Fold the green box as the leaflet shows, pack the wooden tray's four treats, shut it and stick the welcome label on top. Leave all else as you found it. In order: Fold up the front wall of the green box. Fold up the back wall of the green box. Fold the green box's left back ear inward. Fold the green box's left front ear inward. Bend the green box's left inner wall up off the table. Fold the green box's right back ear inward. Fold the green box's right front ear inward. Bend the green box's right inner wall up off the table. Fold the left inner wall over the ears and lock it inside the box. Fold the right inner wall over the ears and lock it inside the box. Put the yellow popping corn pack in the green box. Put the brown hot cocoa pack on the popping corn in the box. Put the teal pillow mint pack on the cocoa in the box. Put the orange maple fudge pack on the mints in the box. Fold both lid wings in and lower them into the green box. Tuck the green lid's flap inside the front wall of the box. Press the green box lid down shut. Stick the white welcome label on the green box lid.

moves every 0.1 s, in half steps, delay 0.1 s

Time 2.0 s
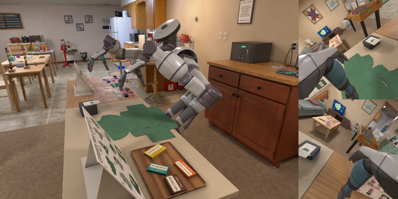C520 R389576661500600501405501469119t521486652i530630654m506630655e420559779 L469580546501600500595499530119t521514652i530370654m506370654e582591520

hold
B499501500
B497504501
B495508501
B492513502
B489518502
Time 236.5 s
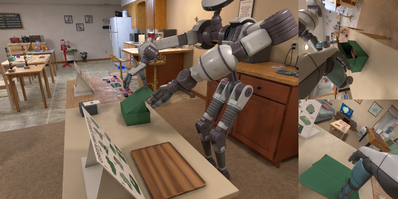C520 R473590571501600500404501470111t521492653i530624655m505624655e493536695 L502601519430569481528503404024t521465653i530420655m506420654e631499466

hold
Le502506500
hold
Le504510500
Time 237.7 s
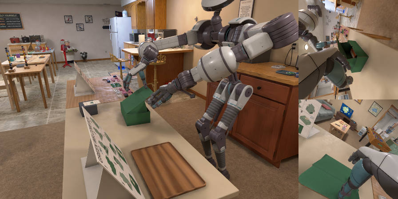C520 R473590571501600500404501470111t522492654i530624655m505624655e492536695 L502601519430569481528503404024t521465653i530420655m506420654e633502465

Rt500500499
Le508514498
R502504500t500499499i500501500 L496502500502500498500
R512518504500500502500 L476500494506500486500e480514502
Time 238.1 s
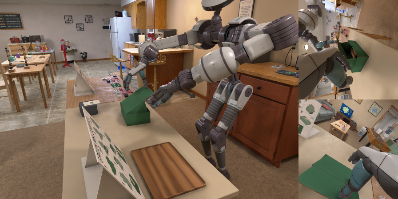C520 R473590571501600500404501470111t522492653i530624654m505624655e493536695 L502601519430569481528503404024t521465653i530420655m506420654e634504465

R522536508500500504500t500499500 L456500491512502474500e454512505
R528548510498500506500t500497500m500501500 L442500489516504466500e430508511
R528548508498500506500 L440498489520504464500e422504515
R524546508496500508500 L440496489518502464500e418500519
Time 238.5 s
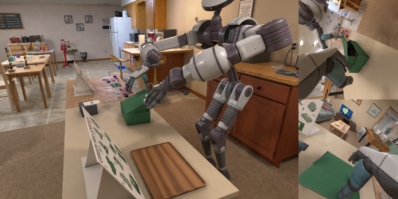C520 R478598572498600499404497470114t521491653i530625654m505625655e494541696 L492602517445583491527507404024t521465653i530420655m506420654e622506467

R520550506498500510500 L442500489518502464500e408506525
R516550506498500510500 L440498489518502466500
R514550504496500510500 L440500487518502466500
R514556506496500510500e510530506 L440504487516502466500
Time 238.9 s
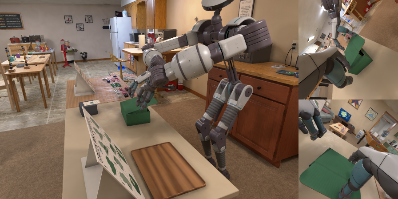C520 R482608573491600497405491471114t521490653i530625654m505625655e496547697 L482602516468595503528513405024t521465653i530420655m506420654e604508473

R514548504496500510500 L438502491516504466500
R510530502 L432502503516504466500
L428510519514502468500
L423514547508500480500
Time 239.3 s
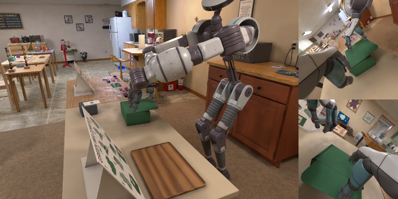C520 R483614574487599496405486471114t521490653i530625654m505625655e497550698 L469603517491598516529518406024t521465653i530420655m506420654e581513485

R500502502 L427520571502500492500
L431522583
Rt500501500 L433522585
R500500500 L433522587
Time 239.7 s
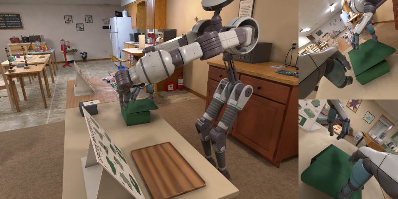C520 R484614574487599496405486471114t522491653i530625654m505625655e497550698 L455607532495598517529518406024t521465653i530420655m506420654e565519499

L433524587e435518569
L433524585
L441534581
Rt500502500 L469560562
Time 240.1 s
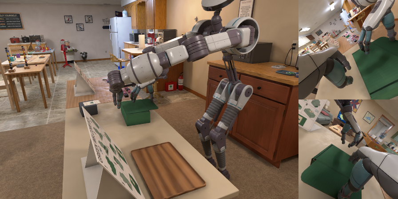C520 R483614574487599496405486471114t521490653i530625654m505625655e497550698 L443613550495598517529517406024t521465653i530420655m506420654e552524514

L497584538
Rt500503501 L522574516
Rt500504501 L530544508
Rt500505501 L522514504
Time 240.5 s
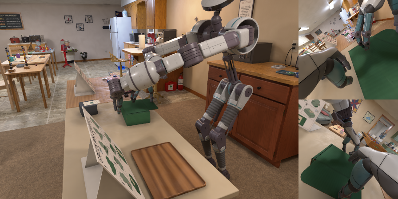C520 R483614574487599496405486471112t521493653i530625654m505625655e497550698 L445626555495599516529517406024t521465653i530420655m506420654e552531516

hold
hold
Rt500501500
hold
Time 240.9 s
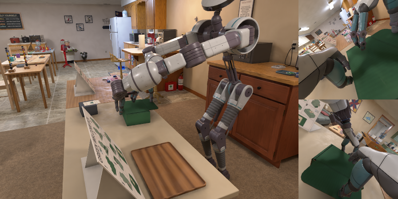C520 R483614574487599496405486471109t522495653i530625654m505625655e497550698 L446627556494599516529517406024t521465653i530420655m506420654e553531514

Rt500501500
hold
R498502500
Rt501500500
hold
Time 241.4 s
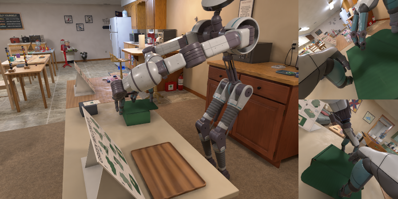C520 R483615574487599496405486471109t522495653i530625654m505625655e497551698 L446627556494598516529517406024t521465653i530420655m506420654e553531514

hold
R502502498
R504504496500502502500 L502500500500502500500
R508516498498502512500 L504500500
R512528502494502522500 L504500502
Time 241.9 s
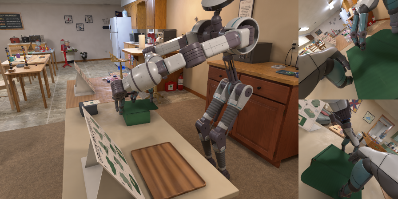C520 R484615574486599496405486472109t522495653i530625654m505625655e497552697 L446627556495598516529517406024t521465653i530420655m506420654e553531514

R514532504492500530500e512532500
R512528504490500534500t501502501m500499500e512530498
R510528502490500536500t501503501e512532496 L500500498
R510530502488500536500t501503502i500499500e514538494
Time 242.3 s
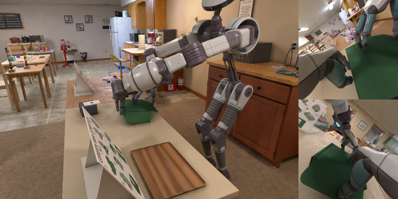C520 R486619574467594490410466473110t522494653i530625654m505625655e500558697 L447626556495598516528517406024t521465653i530420655m506420654e553531514

R510530502490500536500e516540492
R512534504490500536500t501502501i500499500m501499500e518540488
R510534504490500536500t500499500e518540486
R510532504490500534500t500502500i500496501m500498500e516538484
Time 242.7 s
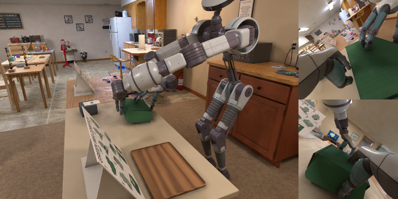C520 R487623574446583484421444476108t522496655i530624654m506625654e502564695 L447626556495598516528517406024t521465653i530420655m506420654e553531514

R500514500492500524500t500510502i500490502m500494501e508522490
R488496498t500521503i500483503m500490501e500500496
R476482494500500502500t501528502i499479503m500488501
R476468494t501524501
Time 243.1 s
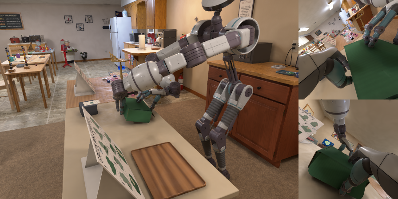C520 R487624574437575481428434478091t521504656i530614657m506618655e503566694 L447627556494599516529517406024t521465653i530420655m506420654e553531514

R478464496502502498500t501515500i500493500
R476464494500502496500t501513499i500496499m500497500
R472466492502500494500t501513498i500497499m500497499e486470504
R468468492502500492500t501510498i500500499e486468504
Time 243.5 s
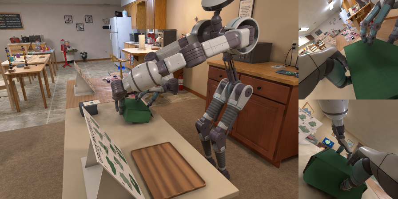C520 R484618573439578482426437478074t521512656i529601657m506612655e501562695 L446626556494599516529517406024t521465653i529420655m506420654e553531514

R464466492502500490500t500487497i501516498m500506499e486468504 Li502500500
R462468490502500488500t500487497i501516498m500506500e488470504 Li502501500
R462472490504500486500t501492498e488468504
R464478490506500484500
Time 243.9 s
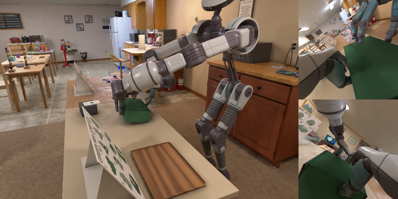C520 R478612572447583484420444476100t521494652i530615655m506616654e499556696 L446627556494599516529517406024t521465653i530420655m506420654e553531514

R474486494t501502500
R488494498500500496500t500503500
Rt500504501
Rt500505501
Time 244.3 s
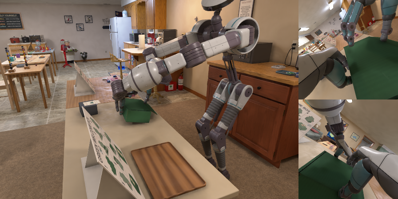C520 R475610571453587486417451475100t522495652i530616654m506616654e498553696 L446627556494599516529517406024t521465653i530420655m506420654e553531514

Rt499505501
R498502498500500500500t499506501 L500504500
R494504498502500498500 L496514498
R492504496502498496500t500506501 L494522496
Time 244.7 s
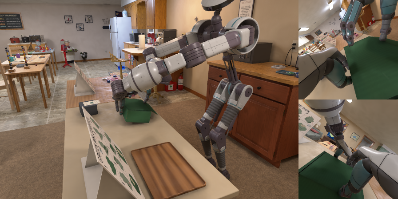C520 R475610571453587486416451475098t521498653i530616654m506616654e498553696 L446627556494599516529517406024t521465653i530420655m506420654e553532515

R492504496 L494526496i500501499
R492504496500498496500 L494526496500498500500
R492504498502498496500 L494526496
R496508498504498492500t500497500i500503500m500503500 L492516494
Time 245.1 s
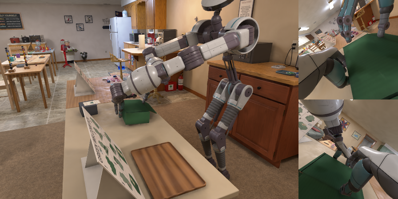C520 R473610570457589486415455473093t522503654i530616654m506616654e497552696 L445632555495598516530517406024t521465653i530420654m506420654e552536518

R506512502506500482500t500494500i500504500m500504500 L490500496500500500500
R514516504508500472500t500493500e496488500 L490484498
R518516506510500470500e494484500 L496478500i500500501
R520516506508500474500e496490500 L502478500i500499501
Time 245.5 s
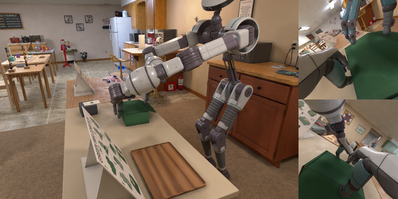C520 R476614571472595491409470471104t521496654i530620654m506620654e497550696 L443630554495598516530517406024t521465653i530420654m506420654e551536520

R526520506506500480500e500502502 L504480500
R528522508504500488500e502506502 L500482500
R528524508502500494500 L500490500
R522520508
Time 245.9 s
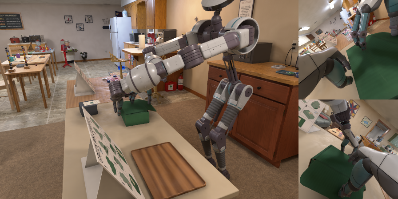C520 R482618573481598494407480470104t521496654i530620654m506620654e497551697 L443627554495599516530517406024t521465653i530420655m506420654e551533518

R512510504500500498500
Rt500500499
hold
R500502500t500502500i500498500m500498500
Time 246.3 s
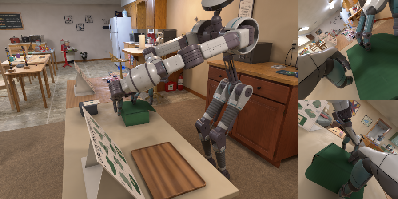C520 R483619573482598494406481470104t521496653i530620654m506622654e497552697 L443627554495598516530517406024t521465653i530420655m506420654e551533517

Rt500506501i500496501m500497500
R504508502498500508500t500504501i500498500
R514516504494500520500t500502500m500498500 L504500502
R520524506490500530500t500499500i500501500 L506500502
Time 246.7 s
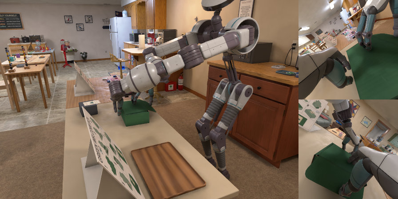C520 R484620573476597493408475471098t522500654i530617655m506619654e498554697 L444627554495598516530517406024t521465653i530420655m506420654e552533517

R522526506488500536500t500496499i500503500m500501500e514536498 L506500502
R516526506488500538500t500495499 L504500502
R514526504488500538500
R508526504487500540500t500498500e518542488
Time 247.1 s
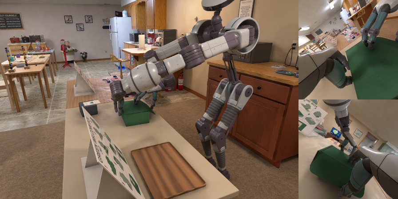C520 R487624574453587485417451474105t521495653i530620655m506620654e501562697 L445627554495598516530517406024t521465653i530420655m506420654e552533516

R506524502487500540500e516538482 L500500500
R504520500490500532500t500501501e512528484
hold
hold
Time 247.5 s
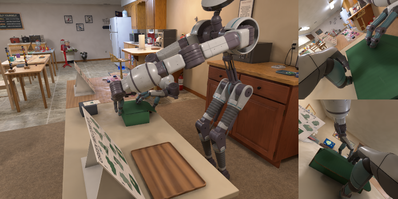C520 R487627574437575480429434477103t520496654i530621655m506621654e504567694 L445627554494598516530517406024t521465653i530420655m506420654e552533516

Li499500499
hold
Rt501498499
hold
R492496500t502498499 L500500500i501500501
R486482498 L500498500
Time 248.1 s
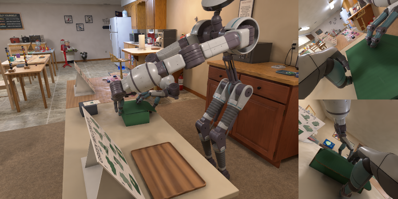C520 R487627574437575480429434477104t521496653i530621655m506621654e504567694 L445627554495598516530517406024t521465653i529420654m506420654e552533516

R480470494i499499500m500499500 L502496500
R480464494500500500500t500501500i500499500
R480466494502500498500i500499500e488476502
R480466494502500496500t499501500e488472502
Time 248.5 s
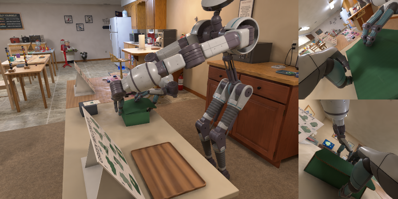C520 R483621573437575480429434477104t522495653i530620655m506620654e502564695 L445627554495599516530517406024t521465653i530420655m506420654e553532515

R478466492502500494500t499504501m500499500e488472502
R476468492502500490500t499503501i500499500m500498500e488474504
R474472492504500488500t500503501i499500500m500499500e488472504
R470472490504500486500t500506501i500498500m500499500e488470504
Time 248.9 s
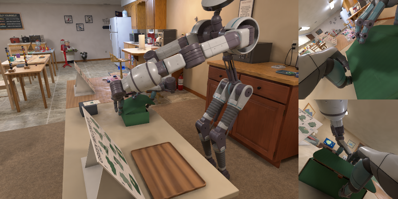C520 R479615572441578481425438476102t521496653i530619655m506619654e499558695 L445627554495599516530517406024t521465653i530420655m506420654e553532515

R466474490504500484500t500509501i500497500m500498500e488470502
R462478490506502480500i500497501e488470502 L502502502i500500499
R468484492506500484500e490474502
R482488496502500492500t500498500i500500499 Li501499500
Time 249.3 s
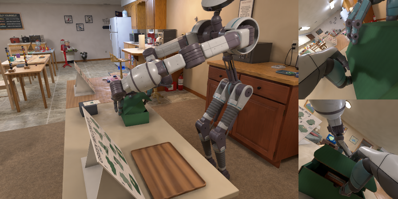C520 R474610570450585485419448474094t521502654i530616655m506617654e497552696 L445627554495599516530517406024t521465653i529421654m506420654e553532515

R494500500i500500499
Rt500496499
hold
hold
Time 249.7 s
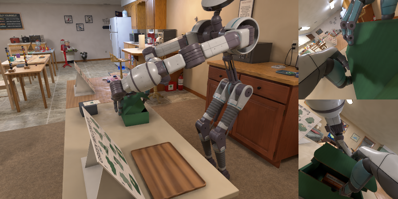C520 R473610569452586485418450474098t521498653i530616654m506617654e497552696 L445627554495599516530517406024t521465653i530420654m506420654e553532515

Rt500501500
R492504498502500498500
R478506494502500492500
R466508490504500488500t500502501
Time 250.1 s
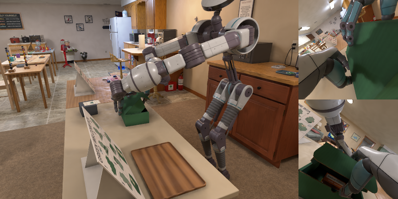C520 R471610569454588485417452473099t521497652i530616654m506617654e497552695 L445627554495599516530517406024t521465653i530420654m506420654e553532515

R464510490504502488500t500503501
R472516492502500490500e496492492
R484522496502500492500t500503501
R492526498
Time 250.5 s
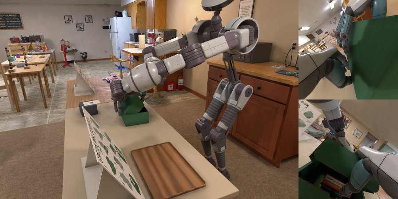C520 R466613567460591487413458473097t521499653i530616654m506617654e496550694 L445627554495599516530517406024t521465653i530420654m506420654e553532515

R500526500500500500500
R502522502498500504500t500502500 Li501500501
R502514502
hold
